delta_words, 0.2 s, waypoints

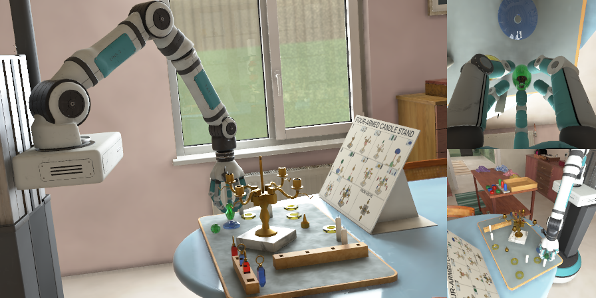R -23 485 1726, 0 100 0, -55 0 83, 41, tips 0 -29 146, 27 -9 147, 17 22 147, -17 23 147, -26 -8 146. Base. Camera 543, -2 17 99, 100 9 0

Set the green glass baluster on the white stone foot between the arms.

R down 9 ccw 1 close 1t500500500i500500500m500500500r500500500l500500500 B500499500
